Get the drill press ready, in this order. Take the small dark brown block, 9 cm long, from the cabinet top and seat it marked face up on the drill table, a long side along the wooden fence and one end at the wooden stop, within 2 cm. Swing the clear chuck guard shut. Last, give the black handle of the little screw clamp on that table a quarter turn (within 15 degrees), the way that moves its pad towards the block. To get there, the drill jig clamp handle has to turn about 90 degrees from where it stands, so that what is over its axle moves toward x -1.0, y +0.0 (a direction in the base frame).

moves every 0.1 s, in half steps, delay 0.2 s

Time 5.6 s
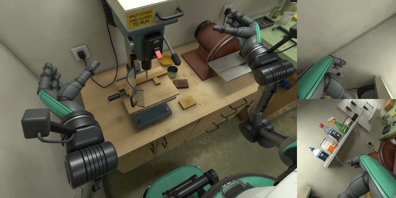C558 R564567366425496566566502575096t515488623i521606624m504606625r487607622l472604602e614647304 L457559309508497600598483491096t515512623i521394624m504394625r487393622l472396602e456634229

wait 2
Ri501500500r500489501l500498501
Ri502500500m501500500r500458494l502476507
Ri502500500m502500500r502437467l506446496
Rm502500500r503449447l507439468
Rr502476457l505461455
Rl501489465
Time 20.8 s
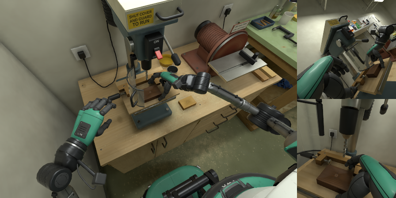C558 R509637347447584495460480589078t513498624i524591625m506592626r490541566l478540559e622637314 L468610305525571566475571434042t515481624i521425625m504424625r488424622l473422609e474653206

R504494488518526511500t499502500e497524478
R501496484516528513500t501501500e491526474
R501498482515528516500e487530468
R501500480513528516500t503499501e483532467
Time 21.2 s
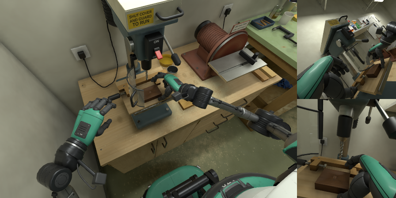C558 R511635346441579517479464591075t511501624i524591625m506592626r490540566l479540559e622641309 L468610305525571566475571434042t515481624i521425625m504424625r488424622l473422609e474653206

R499502480513528516500t503498501e479532467
R499502482511526516500t503498500e477528471
R500502486508522512500
R500502492506514508500t501497499
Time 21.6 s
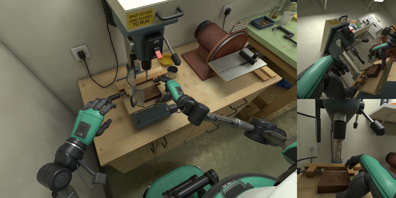C558 R511634343438570536501455589074t515502625i524591625m506592626r490540566l479540559e619647303 L468610305525571566475571434042t515481624i521425625m504424625r488424622l473422609e474653206

R498500496
Rt499497500
hold
hold
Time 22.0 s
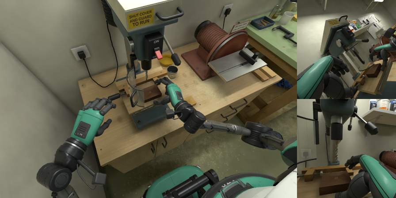C558 R511634341438565544511452587076t516501624i524591625m506592626r490540566l479540559e616651299 L468610305525571566475571434042t515481624i521425625m504424625r488424622l473422609e474653206

R496500508
R493498516t498497499
R491498522
R489500524
R489500526t498500500
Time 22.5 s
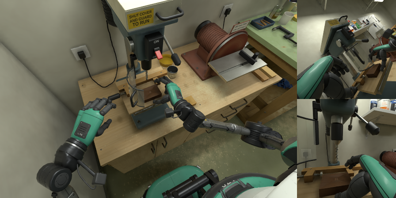C558 R510634343438565543511452587077t516499625i524591625m506592626r490540566l479540559e615650300 L468610304525570566475571434042t515481624i521425625m504424625r488424622l473422609e474653206

R489500526t498501500
R491500526
R491500526t498502500
R491500524
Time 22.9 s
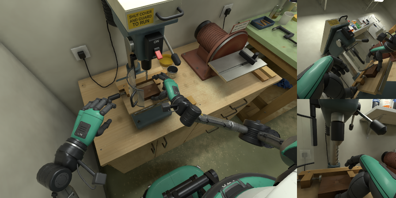C558 R508634348438565543511452587079t515498624i524591625m506592626r490540566l479540559e613649301 L468610304525571566475571434042t515481624i521425625m504424625r488424622l473422609e474653206

R493500522
R495500516t499502501
R496500512e498492508
R498500506
